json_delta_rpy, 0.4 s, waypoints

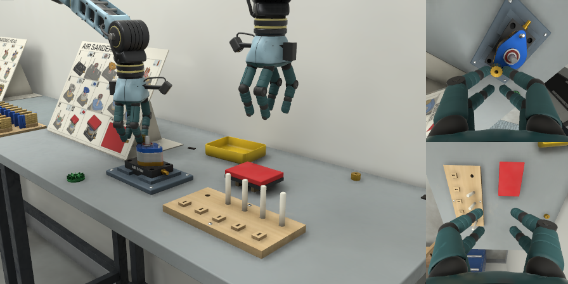R 424 -262 1069, 0 0 -100, 100 5 0, 44, tips 18 -30 131, 19 30 131, -19 31 131, -19 -31 131. L 330 48 972, 0 1 -100, -82 -57 -1, 16, tips 19 15 131, 19 -17 131, -19 -12 129, -19 12 129. Base. Camera -238 -785 1258, 67 68 -29, 71 -70 -1

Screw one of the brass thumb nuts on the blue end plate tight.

{"right": {"position": {"x": -0.1, "y": -0.1, "z": 0.0}, "rotation": {"roll": -0.1, "pitch": 0.0, "yaw": 0.0}, "thumb": {"thumb_x": 0.6, "thumb_y": -0.6, "thumb_z": 0.1}, "index": {"index_x": 0.0, "index_y": 0.8, "index_z": 0.1}, "middle": {"middle_x": 0.0, "middle_y": 0.3, "middle_z": 0.0}, "ring": {"ring_x": 0.0, "ring_y": -0.3, "ring_z": 0.0}}, "left": {"position": {"x": 18.5, "y": 2.0, "z": 0.2}, "rotation": {"roll": -0.7, "pitch": 0.2, "yaw": -61.0}, "grip": 0.00, "thumb": {"thumb_x": 0.0, "thumb_y": -11.6, "thumb_z": -4.4}, "index": {"index_x": 0.0, "index_y": 17.7, "index_z": -6.4}, "middle": {"middle_x": 0.0, "middle_y": 12.0, "middle_z": -4.5}, "ring": {"ring_x": 0.0, "ring_y": -11.6, "ring_z": -4.6}}, "base": {"forward": -0.1, "left": 0.0, "turn_left": 0.0}}
